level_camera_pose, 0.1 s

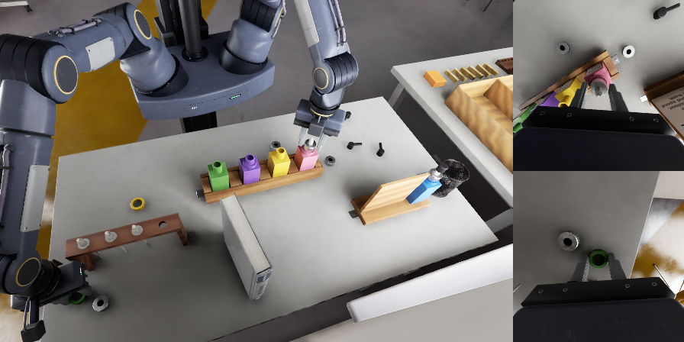R -365 679 113, 0 100 0, -90 0 -43, 35. L 176 564 476, 0 100 0, 94 0 -33, 39. Base. Camera 693, 4 83 56, 100 -5 0
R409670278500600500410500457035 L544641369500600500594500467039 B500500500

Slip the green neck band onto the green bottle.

R409670278500600500410500457027 L544641369500600500595500469024
